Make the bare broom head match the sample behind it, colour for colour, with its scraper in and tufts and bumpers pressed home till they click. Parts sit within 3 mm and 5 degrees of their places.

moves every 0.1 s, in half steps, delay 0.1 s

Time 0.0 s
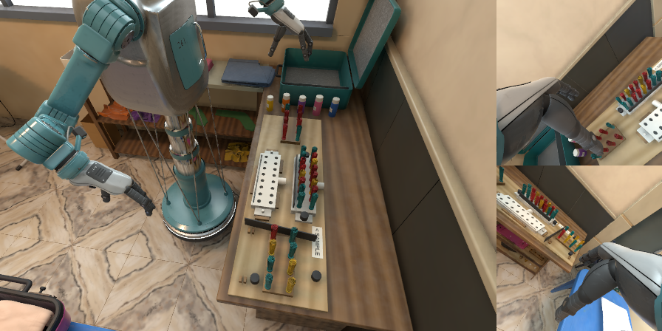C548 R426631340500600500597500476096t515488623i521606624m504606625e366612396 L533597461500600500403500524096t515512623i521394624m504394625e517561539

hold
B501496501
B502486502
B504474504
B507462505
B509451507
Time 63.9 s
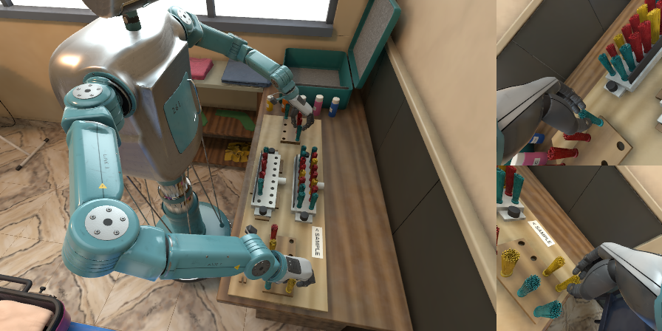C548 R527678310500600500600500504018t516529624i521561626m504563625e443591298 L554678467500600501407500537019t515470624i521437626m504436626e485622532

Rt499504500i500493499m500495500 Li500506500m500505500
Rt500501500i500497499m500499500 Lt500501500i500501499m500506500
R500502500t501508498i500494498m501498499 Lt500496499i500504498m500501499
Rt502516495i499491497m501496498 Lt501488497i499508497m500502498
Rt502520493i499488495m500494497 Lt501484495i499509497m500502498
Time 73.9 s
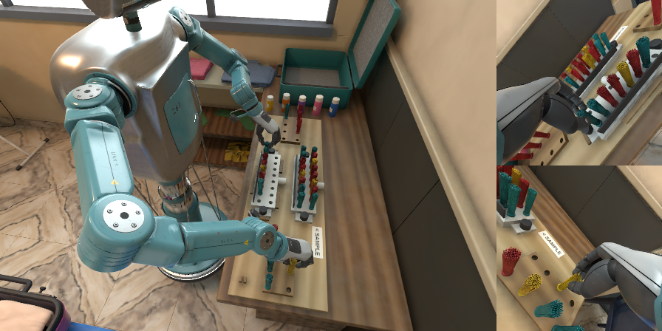C548 R529677323500600500600500504013t515533624i521561625m504561625e447589299 L518676439500600501407500537016t516470624i522439626m504439625e485634520

R497428524 L502494499t500502500i500498500m500497500
R497420549 L502484499t500505500i500493500m500494500
R495424573e505472503 L502468499t500507500i500491500m500493500
R493432586e517470507 L508456506t500504500i500493499
R491436593 L528462529
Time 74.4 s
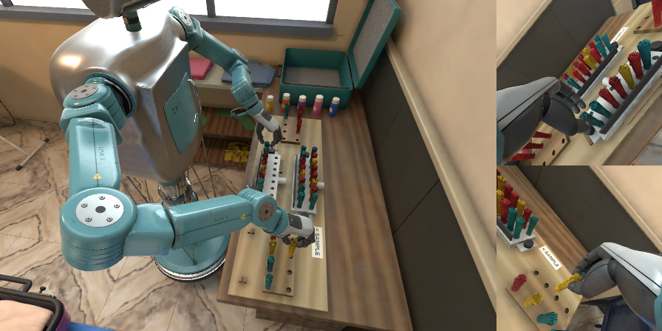C548 R528658335500600500600500504013t515533624i521561625m504561625e446582298 L518671439500600500407500537029t515476624i522432626m504432625e487632520

R492444595 L548478554
R492472601 L560490565
R490506604 L565500568
R491528605501500502500e573512546 L566504570
R491536605e575516552 L566504570
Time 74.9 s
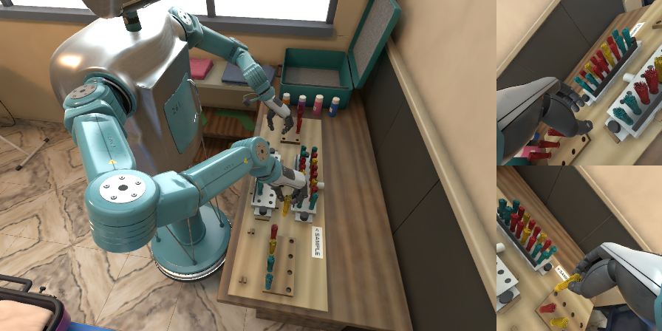C548 R526651361500600500600500504013t515533624i521561625m504561625e460581306 L533667454500600501407500537031t515477624i522430625m504431625e485622533

R489538606e573524559 L564506572
R489540606e571532568 L564504572
R491538605e568534575 L566502570
R491540599e560536580 L563506566
R493538578e543534564 L548512552
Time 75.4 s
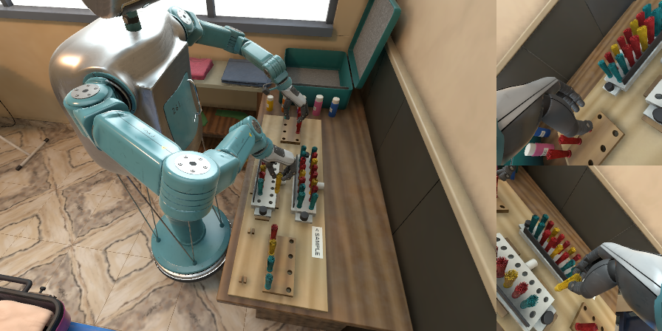C548 R523660387499600500600501504013t515533624i521561625m504561625e476587321 L549668471500600501407499537031t515477624i522430625m504431625e483616539

R495538550 L532518534
R496530522 L516518516
R497524505 L506514505
R500514500 L501510502
R502508499
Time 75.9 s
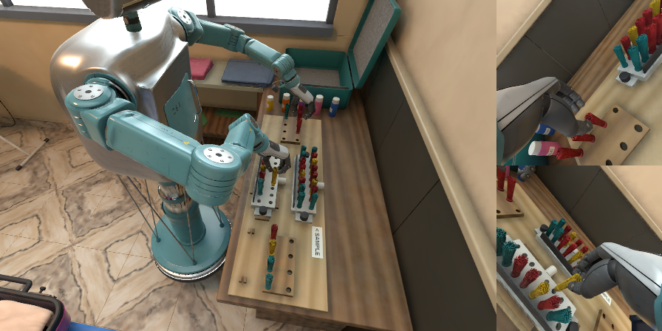C548 R522669399499600500600501504013t515533624i521561625m504561625e482595331 L556672479500600501407500537031t515477624i522430625m504431625e483616540

hold
hold
hold
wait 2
R497502499 L499516498t500494500i500504500m500505500
R494504495 L499530498498500501500
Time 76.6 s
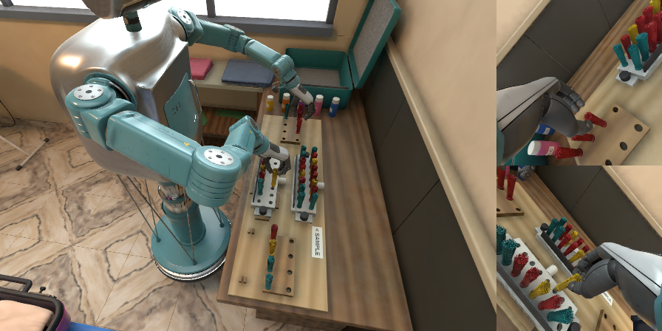C548 R522670399500600500600500504013t515533624i521561625m504561625e482595331 L556673479500600501407500537031t515476624i522430625m504431625e482616539

R495508497 L500528500t500495500i500504500m500505500
R499512498 L500518500t500496500i500504500m500506500
R500518500 L500510500t500496500i500504500m500505500
R500520500 Lt500496500i500504500m500506500
R500512500 Lt499501500i500504500m500501499
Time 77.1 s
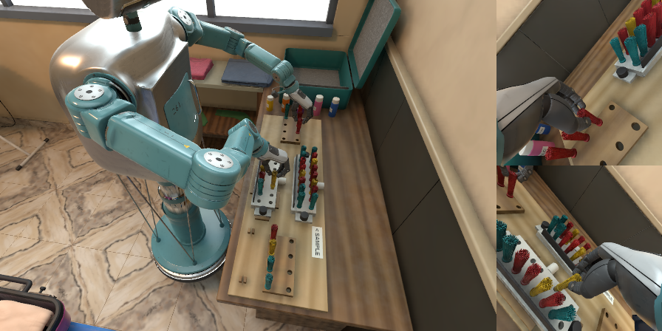C548 R521673399499600500600501504013t515533624i521561625m504560625e482598331 L556678479500600500407500537016t516469625i522437625m504439626e482618539

Rt500517494 Li500504500m500500499
Lt500495499i499501500m500503499
R500500500 Lt501487497i499503499m500505499
R500502500t500513496i500492498m500495498 Lt502486496i499504498
R500506500t500504499i500497499m500498499 Lt501486496i500507497m501506498
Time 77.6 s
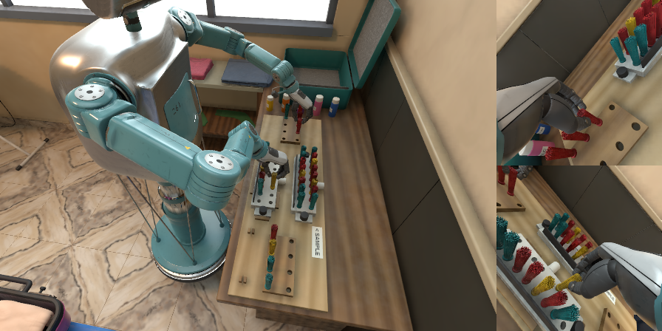C548 R522674399500600500600500504013t515533624i521561625m504561625e482598331 L556678479500600500407500537014t515468624i521438625m504441626e482618539

R500508500t500499500i500501500m500501500 L500496500
R500506500t500499500m500501500 L499474498e504482507
Rt500499500i500502500m500502500 L498452494
R502494499t500498500i500502500m500502500 L488444474
R502484499t500494500i500506500m500507500 L476450449
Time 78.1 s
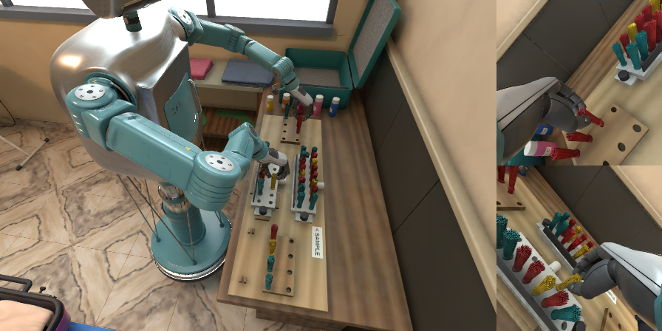C548 R522675399500600500600500504018t515531624i521564625m504563626e482599331 L556671478500600500407500537013t516468624i522439625m504441626e483615540

R502466499t500493500i500507500m500507500e503474497 L465468423
R501454491i500504500e498464488 L461486409m500506497
R499462456e479468460 L458494404t500486496i499508498m500507497
R495480422e459476435 L457496402t500484495i499509498m500508497
R492496402e446482427 L457496402t501482494i499510497
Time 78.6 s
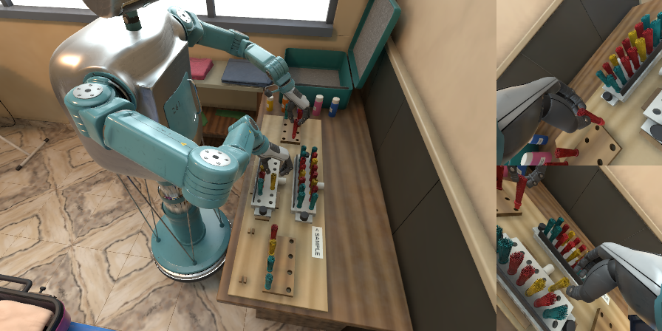C548 R522667393500600500600500504031t515524624i521570625m504570626e477592323 L546665456500600500407500537013t516468624i521439625m504441626e490621529

R494504399e437486427 L457496402t500485495i499508497m500507497
R492506400e433490433 L456496405t500483494i499510496m500508496
R492506400e431490440 L456496405
R494506399e431488446 L458494404
R493508404e433486454 L458496404m501507497
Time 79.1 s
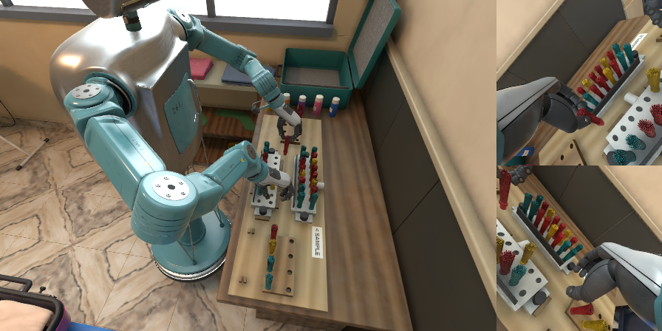C548 R520668365500600500600500504031t515524624i521570625m504570626e459588305 L534664430500600500407500537012t516467624i521439625m503442625e496629508

R495512424 L458498404
R497518449 L459500408
R497520471 L468514430t500485495i500508497
R498516488 L481528458t499487496i500507498m501506497
R499508498 L492528480t499488496i500506498
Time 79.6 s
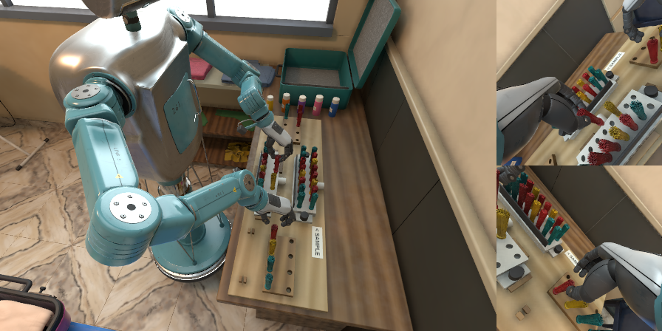C548 R519671350500600500600500504031t515524624i521570625m504570626e451588301 L524665409500600500407500537012t516468624i521439625m504441625e497632490

L496522495
L498514501
R500502500
L502502499
hold
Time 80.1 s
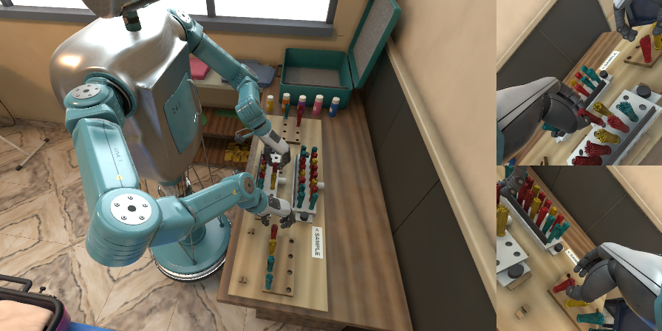C548 R518673350500600500600500504031t515524624i521570625m504570626e451589301 L523670406500600500407500537013t516468624i521439625m504441625e495634488

hold
hold
hold
R502514499t500505500i500495500m500494500 L499502504
R504528499499500498500 L498506507
R502528499t500505500i500495500m500494500 L499510504
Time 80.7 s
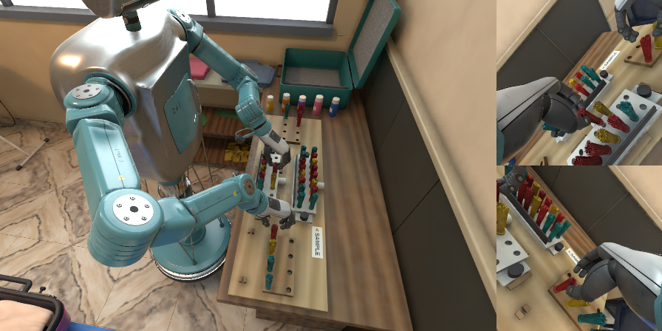C548 R519676350500600500600500504024t515527624i521566625m504566626e452591301 L523671407500600500407500537013t516468624i521439625m504441625e495635488

R499518498t500504500i500495500m500494500 L501512502
R499508498t500504500i500495500m500494500 L500518500
Rt500504500i500495500m500494500 L498520501
Rt500501500i500499500m500499499 L498512501
Rt501507498i500496499m500498499 L500504500
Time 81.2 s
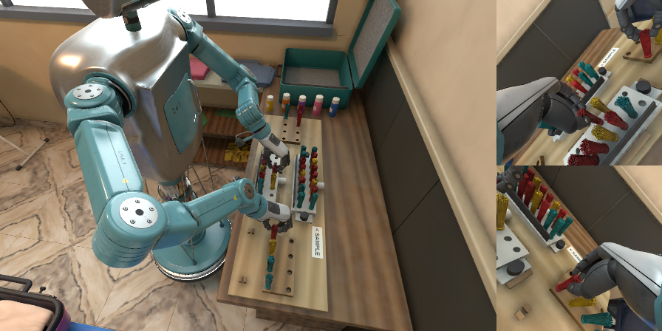C548 R519678350500600500600500504016t515530625i521561626m504560626e452592302 L523674407500600500407500537013t516468624i521439625m504441625e494636489

R500502500t501515495i499492497m500496497
Rt502519494i499489496m501493497
Rt501517494 Lt499491498i500504499m500505498
Rt501517494i500488495m501493497 L500504500t500497499i500501499m500502499
L500508500t500501500i500499500m500499500
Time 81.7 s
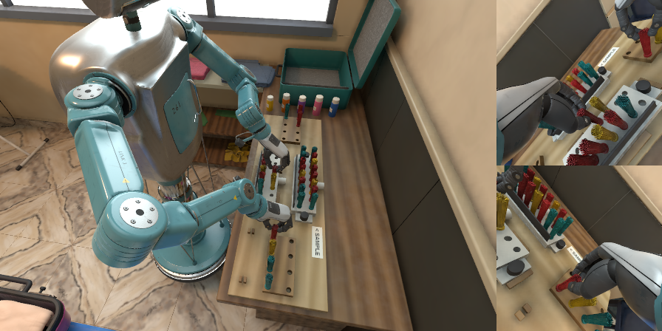C548 R519678350500600500600500504013t515532624i521560625m504560625e452592302 L523675407500600500407500537014t516469624i521439625m504441625e493636489

Ri499488496 L502508499t500501500i500499500
R500496500 L502502499t500501500i500498500m500498500
R500474500 L502494499t500502500i500497500m500497500e508492500
R501448504 L502484499t500506500i500494500m500492500
R502432518e502464499 L503464503i500494501m500492500
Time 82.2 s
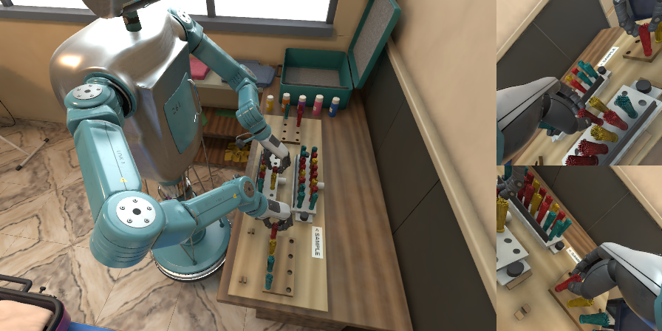C548 R519673350501600500600500504013t515532624i521560625m504560625e451590301 L524674407500600500407500537022t516472624i521434625m504436625e495635489

R502428541e514464506 L505450511
R503446570e541476523 L521460548
R505470595e564490539 L534482584
R506486607e577502553 L542498602
R507492609e578508562 L544502606
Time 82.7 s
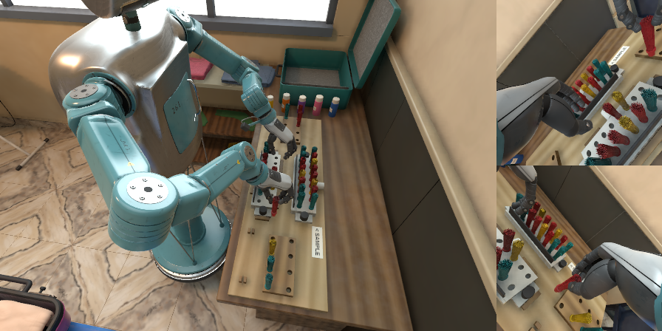C548 R520661370500600500600500504013t515532624i521560625m504560625e463585308 L530667422500600500407500537031t516476624i521430626m504430625e496631503

R506502607e576514570 L543502604
R504514599e569518575 L542502602
R503530568e544528555 L543504604
R503540535e523530533 L543504604
R499536511e509524516 L541502605
